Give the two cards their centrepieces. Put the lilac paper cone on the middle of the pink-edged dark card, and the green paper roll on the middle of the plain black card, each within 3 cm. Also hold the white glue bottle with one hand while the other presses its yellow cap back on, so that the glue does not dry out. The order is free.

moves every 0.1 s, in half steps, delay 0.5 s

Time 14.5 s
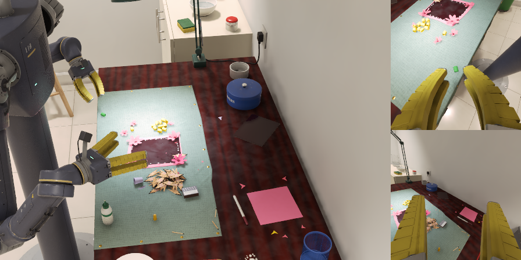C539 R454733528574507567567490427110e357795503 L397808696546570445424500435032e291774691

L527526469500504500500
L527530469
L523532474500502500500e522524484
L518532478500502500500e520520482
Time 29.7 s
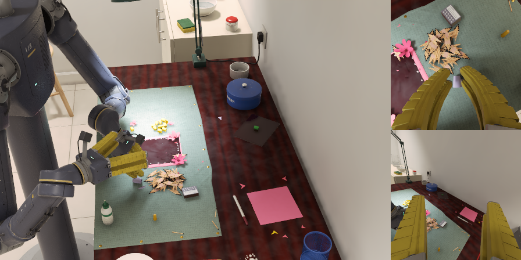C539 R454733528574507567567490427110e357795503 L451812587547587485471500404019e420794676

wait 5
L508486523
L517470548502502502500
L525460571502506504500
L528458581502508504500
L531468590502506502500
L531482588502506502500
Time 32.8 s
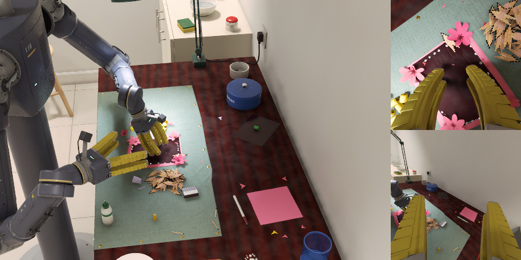C539 R454733528574507567567490427110e357795503 L465822629541590483460500408043e417783721

L456454519
L460462518
L466472515
L481486506
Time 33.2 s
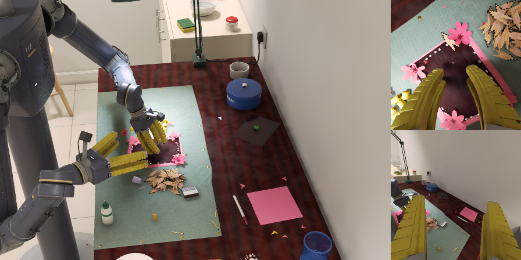C539 R454733528574507567567490427110e357795503 L463819630541590483460500408044e416783721

L494496501
hold
hold
L492492477500498498500
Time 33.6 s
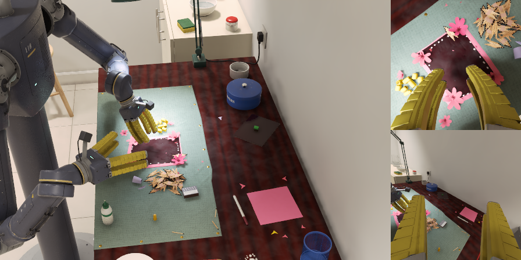C539 R454733528574507567567490427110e357795503 L455810634541590482460500408044e414782725

L483482454
L475474431498496498500e504546408
L470474420498494498500e496554387
L465482410498494496500e485556374
L465490408500494496500
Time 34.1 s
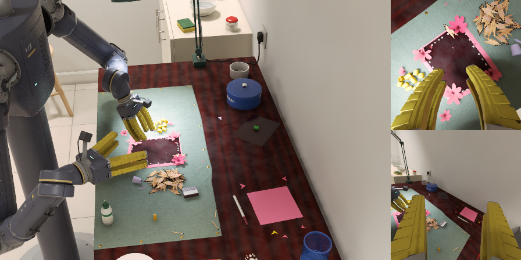C539 R454733528574507567567490427110e357795503 L452809635541590483460500408044e414781726

L467504410500494496500
L469516416498494498500
L473522429498494498500
L476520439498496498500
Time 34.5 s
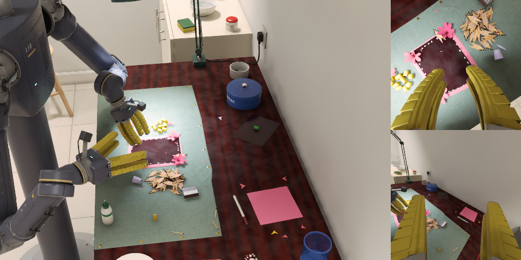C539 R454733528574507567567490427110e357795503 L447804622543589483463500407044e414790709

L481518452498498498500
L486514464498498498500
L492508481
hold
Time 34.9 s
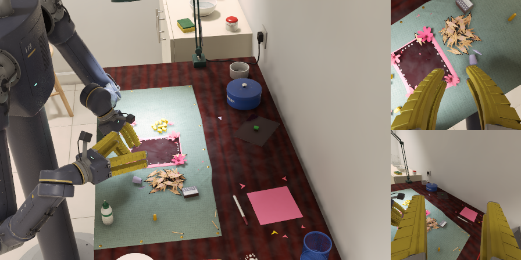C539 R454733528574507567567490427110e357795503 L441804605545588485467501406044e409798685

L500502500
hold
hold
L517508496
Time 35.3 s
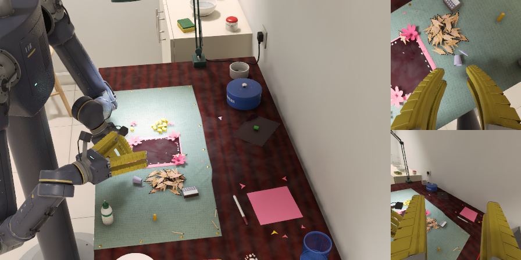C539 R454733528574507567567490427110e357795503 L437808593547587485470500405044e407800676

L533518489
L546526487
L544530486500502500500
L537534490
